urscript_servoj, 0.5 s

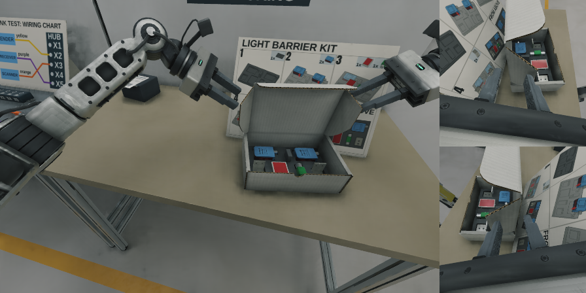R joints 79 33 -42 40 -72 106 -99, 568 -238 184, -6 82 -57, 93 25 26, 37. L joints 69 34 -49 85 -77 72 -57, 533 52 184, 13 -81 -57, -97 3 -25, 40. Torso joints 364. Base. Head 10 42. Camera 122 14 393, 73 13 -67, 17 -98 0
servoj([1.3717, 0.5788, -0.7306, 0.6935, -1.2571, 1.8562, -1.7211]) # right
rq_move(168) # right
servoj([1.1982, 0.5886, -0.8555, 1.4837, -1.3518, 1.2572, -0.9892]) # left
rq_move(163) # left
set_torso([0.364])
set_base([0.000, 0.000, 0.0000])
set_head([0.1742, 0.7332])

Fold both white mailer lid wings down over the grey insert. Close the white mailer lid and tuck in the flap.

servoj([1.3177, 0.5911, -0.7182, 0.8375, -1.2358, 1.7970, -1.6307]) # right
rq_move(175) # right
servoj([1.2206, 0.5173, -0.8910, 1.4707, -1.4007, 1.2199, -0.9461]) # left
rq_move(179) # left
set_base([0.000, 0.000, 0.0001])
